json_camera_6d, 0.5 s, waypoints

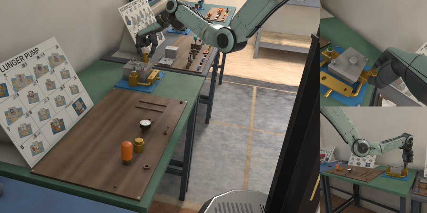R -69 -255 1613, -6 88 47, -96 -19 22, 13, tips 20 34 148, 21 77 150, 8 54 76, -13 51 67. Base. Camera 1458, 6 -88 -48
{"arm": {"position": [-0.069, -0.255, 1.613], "rotation": [-0.281, 0.438, -0.854, -0.958, -0.186, 0.219], "gripper": 0.013, "thumb": [0.020, 0.034, 0.148], "index": [0.021, 0.077, 0.150], "middle": [0.008, 0.054, 0.076], "ring": [-0.013, 0.051, 0.067]}, "base": [0.000, 0.000, 0.000]}

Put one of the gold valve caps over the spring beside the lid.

{"arm": {"position": [-0.069, -0.254, 1.613], "rotation": [-0.280, 0.439, -0.854, -0.958, -0.186, 0.219], "gripper": 0.020, "thumb": [0.020, 0.027, 0.148], "index": [0.019, 0.084, 0.150], "middle": [0.008, 0.054, 0.076], "ring": [-0.013, 0.051, 0.067]}, "base": [0.000, 0.000, 0.000]}
